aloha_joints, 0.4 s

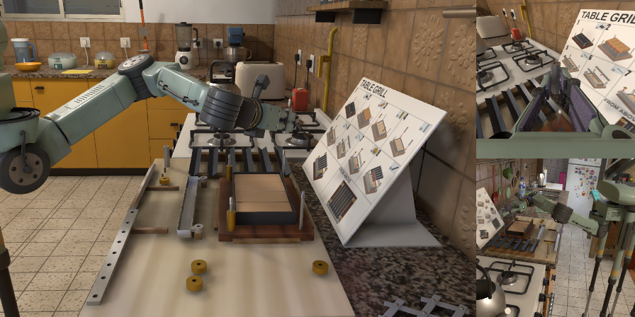R joints -39 114 85 112 -43 -109 79, 823 -15 173, 76 59 -29, 61 -79 0, 14. Torso joints 580. Base. Camera 481 -860 401, 25 91 -34, 97 -26 1
[-0.674, 1.988, 1.485, 1.955, -0.758, -1.901, 1.381, 0.12, 0.580, 0.000, 0.000, 0.000]

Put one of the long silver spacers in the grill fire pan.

[-0.684, 2.002, 1.525, 2.073, -0.617, -1.897, 1.343, 0.07, 0.580, 0.000, 0.000, 0.000]
